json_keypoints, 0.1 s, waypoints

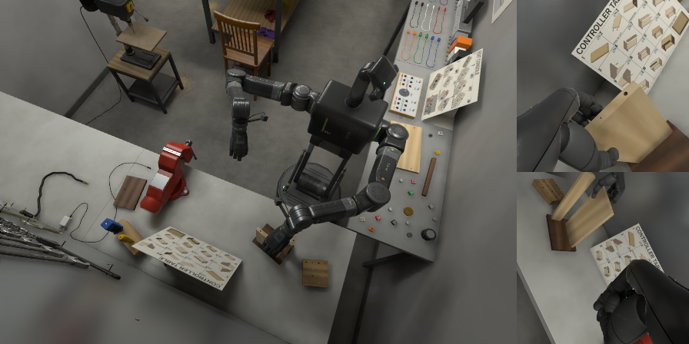R 399 -332 332, 10 -14 -98, 82 58 0, 0, tips 21 44 80, 18 47 124, 6 44 74, -10 40 66, -23 39 60. L 647 -29 262, -1 0 -100, -93 37 1, 40, tips 15 -19 124, 21 -74 125, 5 -75 125, -12 -75 122, -27 -77 109. Base. Camera 830 13 1380, -35 -21 -91, -50 87 -1
{"right": {"points": [387.0, -315.1, 449.8, 390.8, -337.8, 331.6, 407.2, -326.2, 331.6], "thumb": [21.1, 44.2, 80.3], "index": [17.5, 46.9, 124.2], "middle": [5.8, 43.7, 74.5], "ring": [-10.2, 39.9, 66.0], "little": [-22.6, 39.2, 60.1]}, "left": {"points": [647.4, -28.8, 381.6, 618.8, -17.6, 261.7, 674.5, -39.9, 261.4], "thumb": [14.9, -19.4, 124.3], "index": [20.9, -74.2, 125.2], "middle": [4.5, -74.6, 125.0], "ring": [-12.1, -74.9, 121.8], "little": [-27.4, -77.0, 109.2]}, "base": [0.0, 0.0, 0.000]}

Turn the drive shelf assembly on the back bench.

{"right": {"points": [386.2, -316.2, 449.7, 390.3, -338.6, 331.4, 406.6, -327.1, 331.5], "thumb": [21.7, 43.6, 80.6], "index": [17.3, 47.5, 125.3], "middle": [5.8, 43.7, 74.4], "ring": [-10.3, 39.9, 65.9], "little": [-22.4, 39.3, 60.5]}, "left": {"points": [646.9, -29.4, 382.1, 623.0, -19.4, 262.2, 670.0, -38.2, 262.0], "thumb": [14.9, -24.4, 124.3], "index": [20.9, -69.2, 125.2], "middle": [3.9, -69.9, 125.0], "ring": [-12.1, -69.5, 121.8], "little": [-27.4, -71.6, 109.2]}, "base": [-0.6, 0.2, 0.001]}
